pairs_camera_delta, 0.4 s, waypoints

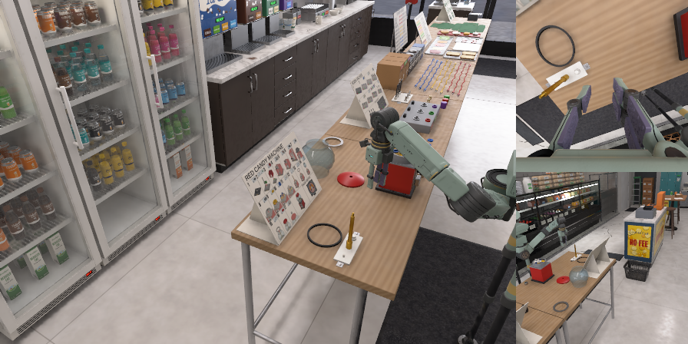R 424 34 1379, 4 84 53, 83 -32 45, 36. Base. Camera 998, -3 -85 -53

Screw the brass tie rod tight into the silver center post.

position x=-96 y=+81 z=-79 rotation rx=-0.3 ry=+3.3 rz=+2.5 | base forward=+0 left=+0 turn_left=+0.0
